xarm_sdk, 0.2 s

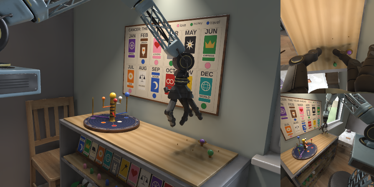R 688 -375 1021, -1 0 -100, 95 -32 -1, 34, tips 0 -29 175, 30 125 157, 0 28 178, -30 124 157. Camera -181 -782 1301, 80 58 -16, 59 -80 5
arm.set_servo_cartesian([687.6, -375.0, 1020.6, -179.2, 0.0, 71.4])
arm.set_gripper_position(188)
arm.move_thumb(0.0, -29.3, 175.4)
arm.move_index(30.3, 125.0, 156.5)
arm.move_middle(0.0, 27.7, 178.1)
arm.move_ring(-30.3, 124.4, 157.2)

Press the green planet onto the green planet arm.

arm.set_servo_cartesian([689.1, -431.2, 1007.2, -179.6, 0.2, 71.4])
arm.set_gripper_position(190)
arm.move_thumb(0.0, -29.7, 175.4)
arm.move_index(30.3, 125.9, 156.4)
arm.move_middle(0.0, 27.5, 177.5)
arm.move_ring(-30.3, 124.0, 157.2)
